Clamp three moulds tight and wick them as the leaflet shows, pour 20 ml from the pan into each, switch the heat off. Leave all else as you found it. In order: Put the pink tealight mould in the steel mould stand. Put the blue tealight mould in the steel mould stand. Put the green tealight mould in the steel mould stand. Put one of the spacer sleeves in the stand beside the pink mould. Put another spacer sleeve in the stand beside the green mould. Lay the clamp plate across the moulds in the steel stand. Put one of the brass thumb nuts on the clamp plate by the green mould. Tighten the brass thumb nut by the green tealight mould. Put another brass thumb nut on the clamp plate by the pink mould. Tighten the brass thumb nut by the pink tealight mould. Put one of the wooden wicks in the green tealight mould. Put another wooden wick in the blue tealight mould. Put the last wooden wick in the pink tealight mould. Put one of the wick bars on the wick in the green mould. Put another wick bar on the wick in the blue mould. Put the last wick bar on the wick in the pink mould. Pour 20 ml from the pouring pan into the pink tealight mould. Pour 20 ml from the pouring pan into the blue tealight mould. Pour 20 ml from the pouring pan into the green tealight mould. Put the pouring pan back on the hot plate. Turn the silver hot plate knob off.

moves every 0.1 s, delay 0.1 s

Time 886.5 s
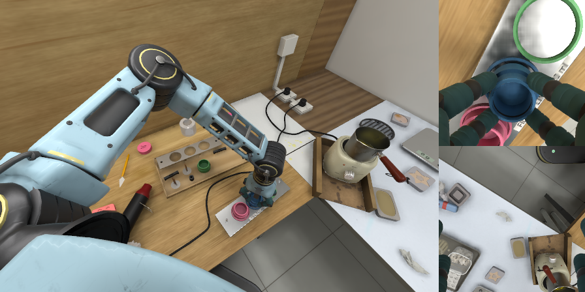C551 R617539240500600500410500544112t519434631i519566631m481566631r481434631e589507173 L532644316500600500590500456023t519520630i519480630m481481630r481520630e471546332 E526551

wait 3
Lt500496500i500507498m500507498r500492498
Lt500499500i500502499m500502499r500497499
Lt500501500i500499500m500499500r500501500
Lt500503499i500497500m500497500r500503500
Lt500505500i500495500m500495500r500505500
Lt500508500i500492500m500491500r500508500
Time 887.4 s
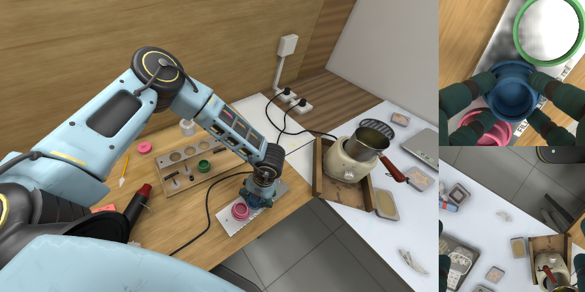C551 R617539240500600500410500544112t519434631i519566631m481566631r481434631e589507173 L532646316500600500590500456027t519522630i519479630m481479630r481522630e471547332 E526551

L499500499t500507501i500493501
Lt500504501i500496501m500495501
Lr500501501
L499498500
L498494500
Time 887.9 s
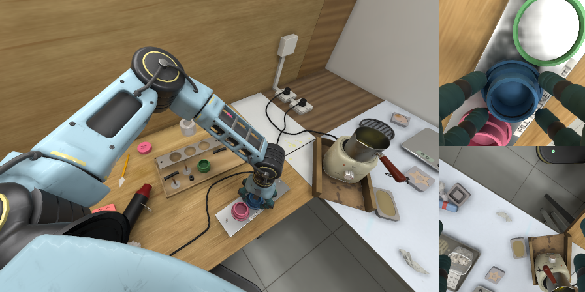C551 R617539240500600500410500544112t519434631i519566631m481566631r481434631e589507173 L532646316500600500590500456042t519529631i519471631m481471631r481529631e471547332 E526551

L497486501
L494478503
L486470509
L476465517
L463466527
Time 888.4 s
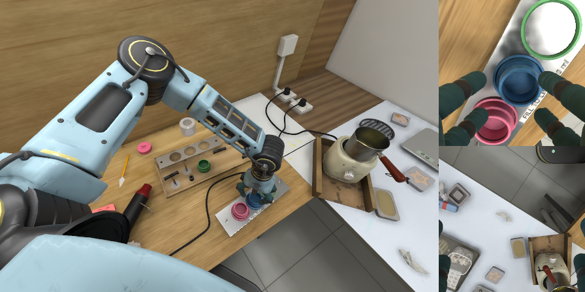C551 R617539240500600500410500544112t519434631i519566631m481566631r481434631e589507173 L529638318501600500590500456042t519529631i519471631m481471631r481529631e467543333 E526551

L452470535
L445479540
L441489542e436502497
L440500543e438515494
L440510544e442523491
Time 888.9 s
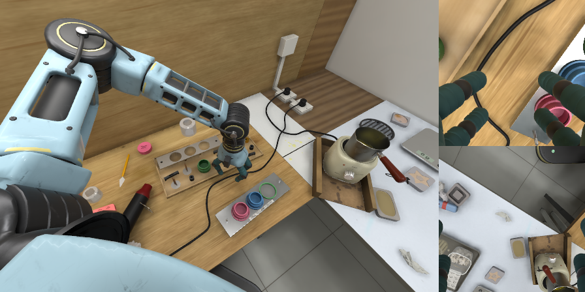C551 R617539240500600500410500544112t519434631i519566631m481566631r481434631e589507173 L507629336501600500590499456042t519529631i519471631m481471631r481529631e438539333 E526551

L444517540
L451520535
L463518526e473517491
L474514518e483515494
L485508510
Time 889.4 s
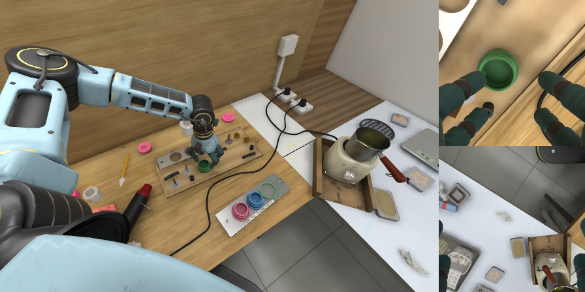C551 R617538240500600500410500544112t519434631i519566631m481566631r481434631e589507173 L489635349501600500590499456042t519529631i519471631m481471631r481529631e424545330 E526551

hold
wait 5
L500500499
hold
hold
L500506499
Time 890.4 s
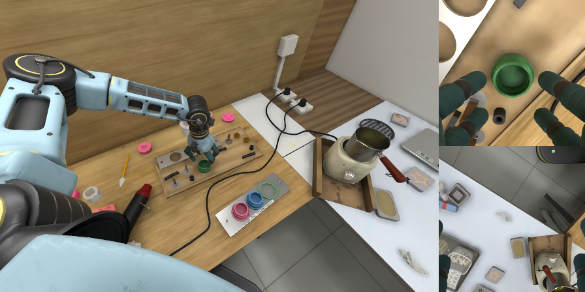C551 R617539240500600500410500544112t519434631i519566631m481566631r481434631e589507173 L487637351500600500590500456042t519529631i519471631m481471631r481529631e422548329 E526551

L500513499
L500522499
L500526499
L500522500
L500515500
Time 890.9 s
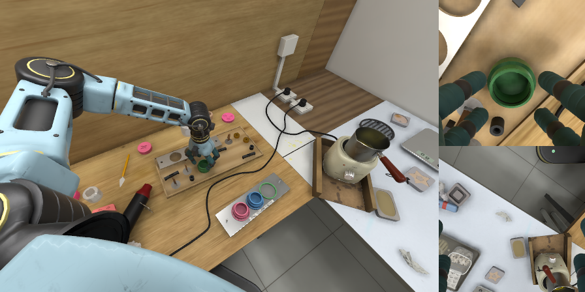C551 R617539240500600500410500544112t519434631i519566631m481566631r481434631e589507173 L487644351500600500590500456042t519529631i519471631m481471631r481529631e424551330 E526551

hold
L499503499
hold
hold
hold
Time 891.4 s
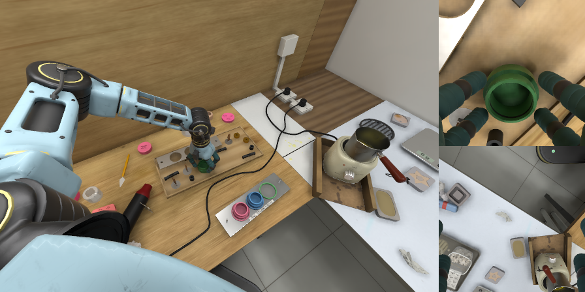C551 R617539240500600500410500544112t519434631i519566631m481566631r481434631e589507173 L487647351500600500590500456042t519529631i519471631m481471631r481529631e425552331 E526551

Lt500495500i500505500m500506500r500494500
hold
Lt500495500i500505500m500506500r500494500
Lt500495500i500505500m500506500r500494500
Lt500495500i500505500m500506500r500494500
Lt500495500i500505500m500501500r500499500
